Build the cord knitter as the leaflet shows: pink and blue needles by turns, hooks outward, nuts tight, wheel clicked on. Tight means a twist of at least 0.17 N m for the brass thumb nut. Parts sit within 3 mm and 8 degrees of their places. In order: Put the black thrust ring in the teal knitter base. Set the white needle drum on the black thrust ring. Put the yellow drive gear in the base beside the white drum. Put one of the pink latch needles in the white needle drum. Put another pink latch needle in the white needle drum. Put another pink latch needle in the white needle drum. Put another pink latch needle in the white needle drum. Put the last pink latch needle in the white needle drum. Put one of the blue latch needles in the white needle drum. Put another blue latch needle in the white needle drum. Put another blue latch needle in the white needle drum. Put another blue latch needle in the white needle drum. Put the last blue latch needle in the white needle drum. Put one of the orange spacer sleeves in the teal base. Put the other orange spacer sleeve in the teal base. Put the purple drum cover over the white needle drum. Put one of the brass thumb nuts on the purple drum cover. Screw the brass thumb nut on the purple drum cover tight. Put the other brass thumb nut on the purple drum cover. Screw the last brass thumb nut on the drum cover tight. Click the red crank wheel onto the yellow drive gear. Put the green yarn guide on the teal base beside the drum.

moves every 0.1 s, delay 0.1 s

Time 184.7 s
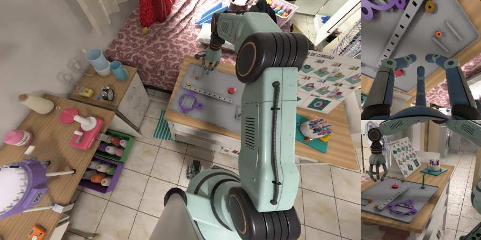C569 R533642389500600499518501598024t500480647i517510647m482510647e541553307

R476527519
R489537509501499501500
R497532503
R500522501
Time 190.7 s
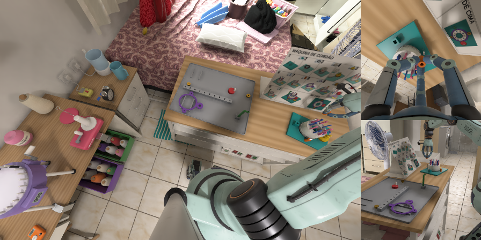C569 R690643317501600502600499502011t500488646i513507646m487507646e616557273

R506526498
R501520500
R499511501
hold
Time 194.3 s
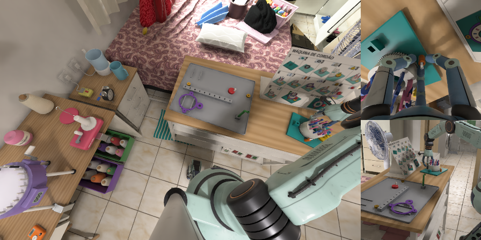C569 R692664316501600501600499500024t500480646i518510646m483510646e622571274

R499469500
R496461500
R490459501500501501500
R474469505
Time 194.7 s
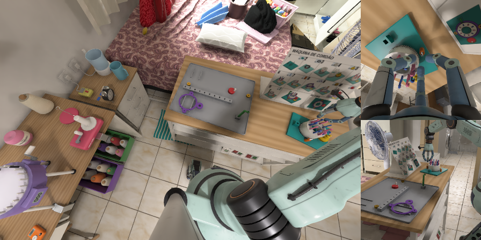C569 R691649316501600501600499500024t500480646i517510646m483510646e619563273

R457482508500502501500
R444491511500503500500
R438497512499504500500t500493500i505503500m494503500
R434499512499504501500t500482500i516509500m484509500
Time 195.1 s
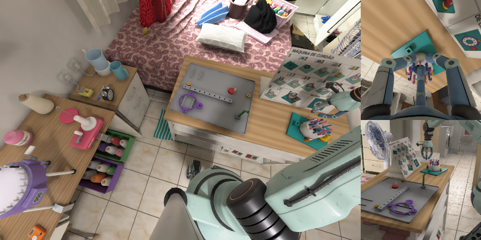C569 R672642320501600502600499496025t500480646i518510646m483510646e608545273

R434500512500503501500t500471500i525515500m475515500
R435500511500503501500t500465500i531518500m469518500
R434500511499504501500t500463500i533519500m467520500
R434499512499504501500t500469500i530517500m470517500
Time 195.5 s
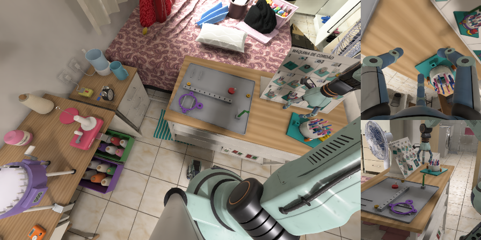C569 R643642324501600501600499491091t500445647i546526647m454526647e592531274

R435500512500503501500t500482500i520511499m480512499
R435500512500503501500t500492500
R434500512500504501500t500495499
R435500512500504501500
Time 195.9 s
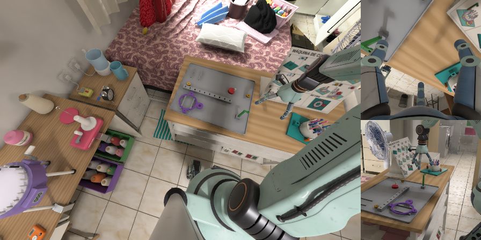C569 R615642329501600501599499486142t500420647i570540647m429541647e578523275

R435500512500503501500t500499500
R435499512500503501500t500501500
R434500512500504501500t500501500
R435500512500504501500
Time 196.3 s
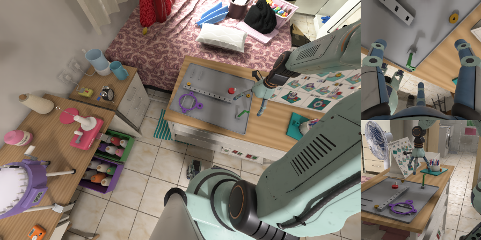C569 R586642334501600501598499480142t500418647i571541647m429541647e565519275

R436500512500503502500
R435500512500503501500
R436500512500504501500
R435500513500504501500
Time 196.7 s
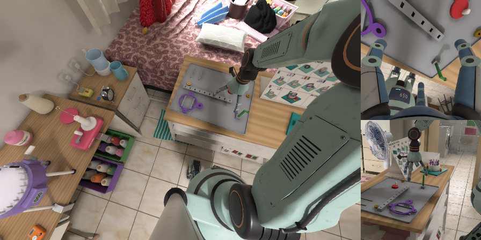C569 R558642339501600501597499475142t500418647i571541647m429541647e554518276

R435500513500503501500
R435500513500503501500
R437500512500503501500
R440504511500503501500
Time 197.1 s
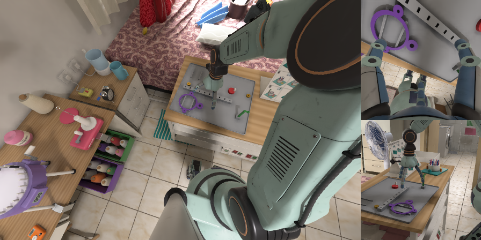C569 R530642344501600501595499470142t500418647i571541647m429541647e543520280

R446510510500503501500
R464523507500502501500
R481534504500501501500
R493532502
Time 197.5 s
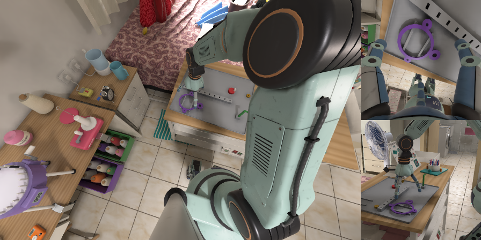C569 R510649347501600500594499467142t500418647i571541647m429541647e533526286

R498521501
R500510500
R501504500
hold
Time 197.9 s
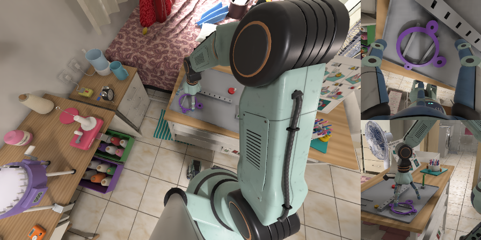C569 R509657347500600500594500467142t500418647i571541647m429541647e530532290

hold
R500506500
R499513500500501501500
R499522500
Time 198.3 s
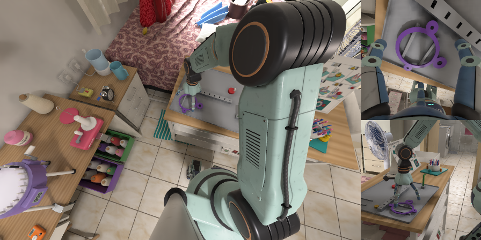C569 R509659347500600500594500466142t500418647i571541647m429541647e530532291

R500528500500500500500
R500525500
R500517500
hold
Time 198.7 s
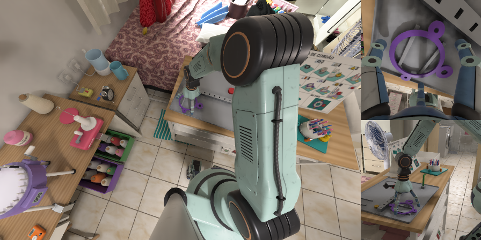C569 R509669347500600500594500466142t500418647i571541647m429541647e529538296

R500502500
hold
Rt500505500i496498500m504497500
hold
Rt500505500i496498500m504498500
Rt500504500i496498500m503498500
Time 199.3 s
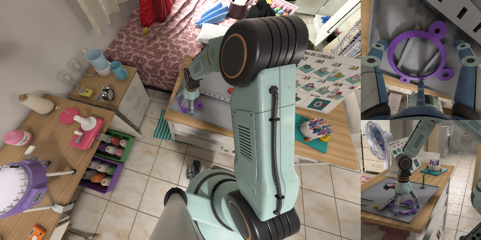C569 R509670347500600500594500466140t500422647i567539647m433539647e528540297

Ri496498500m504498500
Rt500503500i496498500
Rt500503500i497498500m503498500
Rt500503500i497498500m503498500
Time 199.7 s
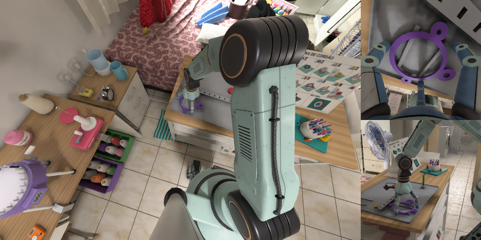C569 R509670347500600500594500466130t500426647i562536647m437537647e528540296

Rt500503500i497498500m503498500
Rt500503500i497498500m503498500
Rt500503500i497498500m503498500
Rt500503500i496498500m503498500
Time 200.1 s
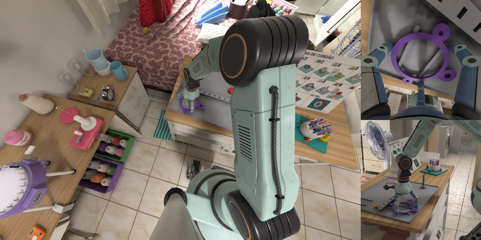C569 R509670347500600500594500466122t500430647i559534647m440534647e528540297

Rt500499500i500501500m499500500
R500498500t500503501i496498501m504498501
R500495500t500507501i491495501m510495501
R500489500t500510501i487492501m513493501
R500484500i488493501m512493501
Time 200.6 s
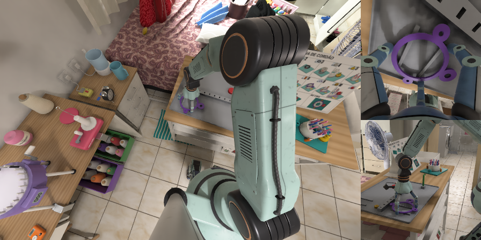C569 R509669347500600500594500466118t500432647i557533647m442534647e529539296

R500483500
R500487500
R500493500
R500498500
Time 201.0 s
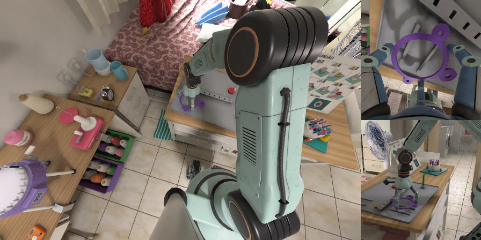C569 R509663347500600500594500466117t500432647i556533647m443534647e529535293

hold
hold
R500495500
R500489500m510492501
R500481500
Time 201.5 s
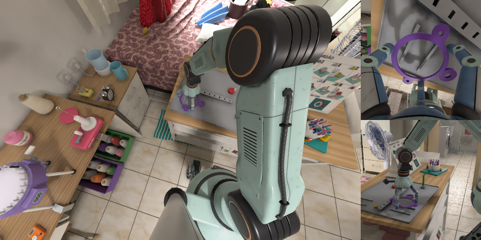C569 R509662347500600500594500466117t500432647i556533647m443534647e530534293

R501473500
R504467499
R509465498
R518473495499501500500
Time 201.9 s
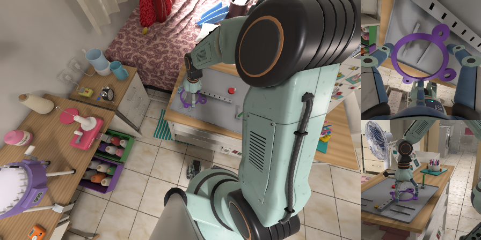C569 R509651347500600500594500466117t500432647i556533647m442533647e532528287

R528482492
R537492490499501500500
R543497488500501500500
R546499487500501500500
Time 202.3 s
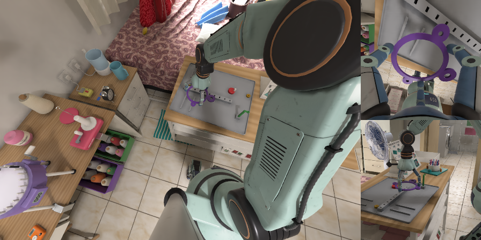C569 R521642344499600500594501465117t500432647i556533647m442533647e538522281

R546500487500502499500
R545500488
R545499488
R545499487499501500500
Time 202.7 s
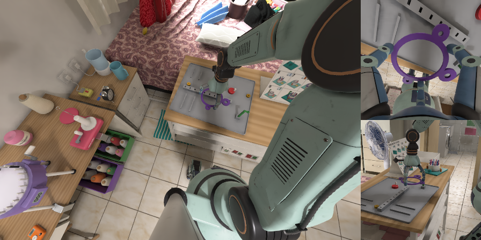C569 R541642339499600500593501463117t500432647i556533647m442533647e547518277

R545500487500502500500
R545500488500502499500
R545500488
R545499487499501499500
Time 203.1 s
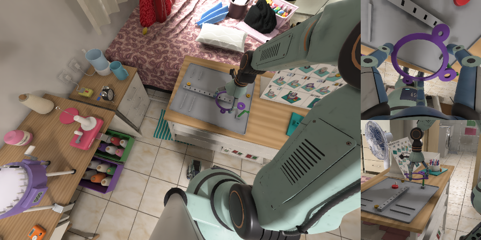C569 R560642334499600500592501461117t500432647i556533647m442533647e554516274

R546499487500502500500
R546500487500502500500
R545500487
R545499488500501499500
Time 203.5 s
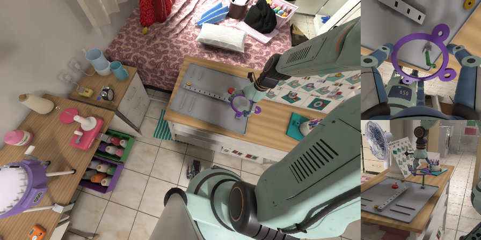C569 R580642328499600500591501459117t500432647i556533647m442533647e562516272

R545499488500502499500
R545500488
R545500488499501499500
R545500487499501499500
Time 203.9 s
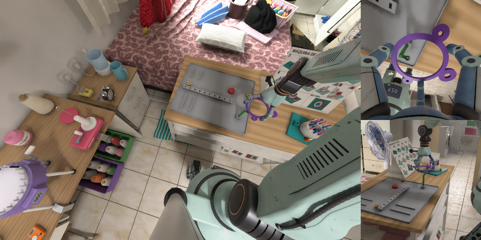C569 R600641323499600500590501457117t500432647i556533647m442533647e570517270

R545499488500502499500
R546500488
R545500487
R544500487500501500500
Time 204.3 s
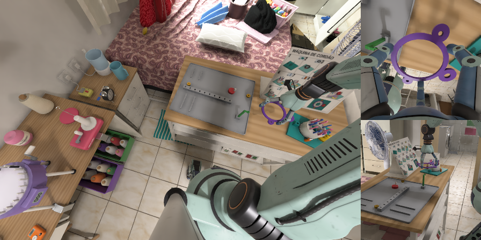C569 R620641318499600500589501455117t500432647i556533647m442533647e578520270

R545499488500502500500i490493501m511493501
R545500488500502499500
R546500488
R545499488500501499500
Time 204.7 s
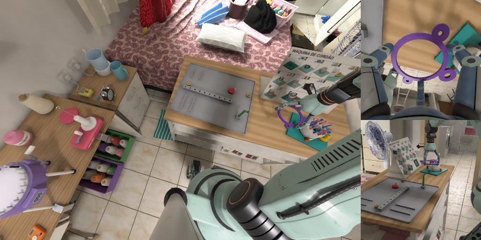C569 R639641313499600500588501453117t500432647i556532647m442533647e588524269

R545500487
R545500487500502499500
R546500487
R546500488500501500500
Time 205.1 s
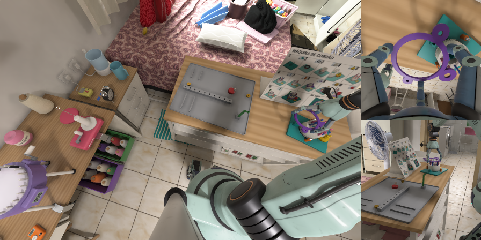C569 R659641307499600500588501452117t500432647i556532647m442533647e599531268

R544500488500502500500
R540502489
R532505491
R521514494
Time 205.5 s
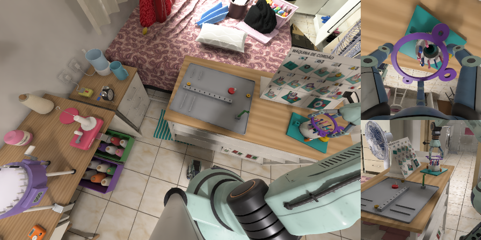C569 R678641302498600500586501450117t500432647i556532647m442533647e610540266

R512523497
R505528499500501499500
R501528500
R500521500
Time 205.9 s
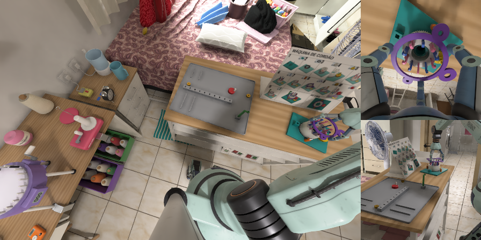C569 R685650301499600500586501449117t500432647i556532647m442533647e616548266

R500513500
R500506500
hold
hold
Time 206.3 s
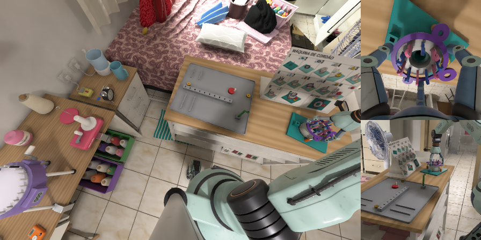C569 R685656301499600500586501449117t500432647i556532647m442533647e617551267

hold
R500501501
R500503501500499500500
R500506501
R500508500i490493501m510492501
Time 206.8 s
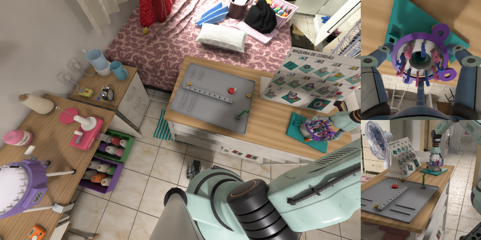C569 R685657301499600500586501450117t500432647i556532647m442533647e617552267

R500508500
R500506500
R500504500
hold
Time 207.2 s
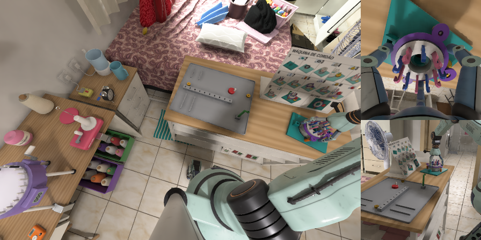C569 R685660301499600500586501450117t500432647i556532647m442532647e618554268

hold
hold
R499503500
R500506500
R500507500
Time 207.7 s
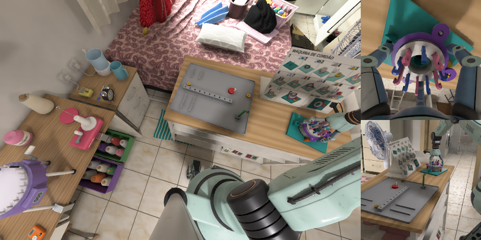C569 R685662301499600500586501450117t500432647i556532647m442532647e618554268

R500506500t500507501i493495501m508494501
R500504500t500502500i498498500m503498500
Rt500499500i501501500m499501500
Rt500497500i503502500m497502500
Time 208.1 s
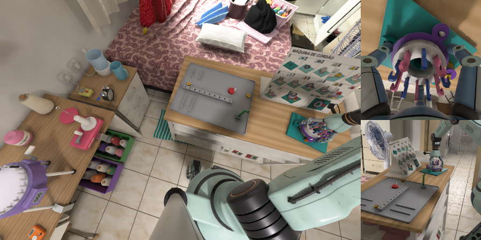C569 R685664301499600500586501450120t500430646i557533647m441533647e619556268

Rt500495500i504503500m496502500
Rt500495500i506503500m495503500
Rt500496500i505503500m497502500
Rt500499500
Rt500501500
hold
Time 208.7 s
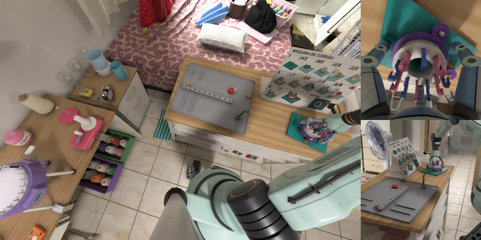C569 R685664301499600500586501450133t500425646i564537647m436536647e619556268

Rt500501500
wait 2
R500493500
R500485500
R500476500
R500470500
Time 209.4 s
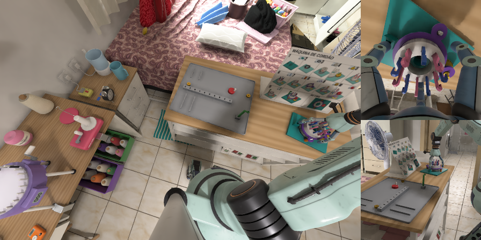C569 R685661301499600500586500450132t500426646i564537647m436536647e618554268

R499467501
R497468503
R488474510499499500500
R477481518499498500500t500506500i496498500m505498500
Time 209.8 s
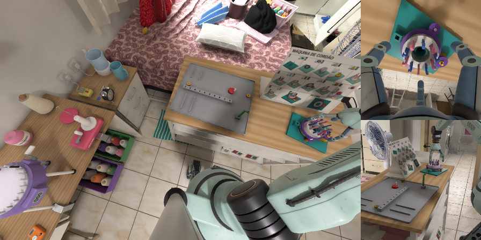C569 R684647302500600500586500450132t500426646i564537647m436536647e614547266

R465490528500497500500t500512500i491495500m510495500
R457497536500496500500t500511500i491495500m510495500
R452500539500495500500t500508500i491495500m510494500
R450501540500495500500t500505500i491495500m510494500
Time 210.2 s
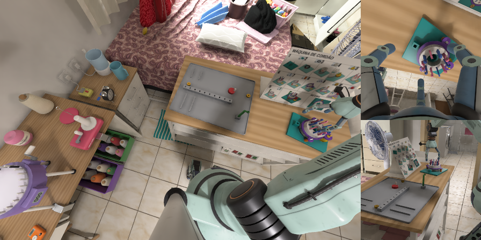C569 R670642312500600500589500453114t500436647i557533647m444532647e605540271

R450500540500495501500t500504500i491495500m510494500
R450500540500495501500t500505500i491494500m510494500
R451500540500496501500t500507500i490494500m510494500
R451501540500496501500t500508500i490494500m510494500
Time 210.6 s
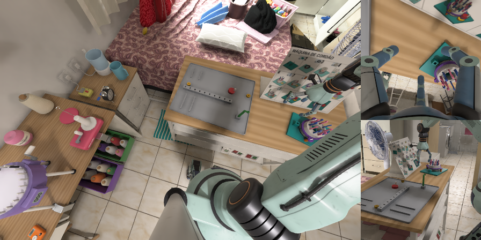C569 R649642330500600499592499460093t500442647i546527647m456525647e594536278

R451500540501495500500t500509500i490494500m510494500
R450500540501495500500t500508500i489494500m511494500
R451500539500495501500t500511500i489494500m511494500
R454502538500496501500t500512500i489494500m511494500
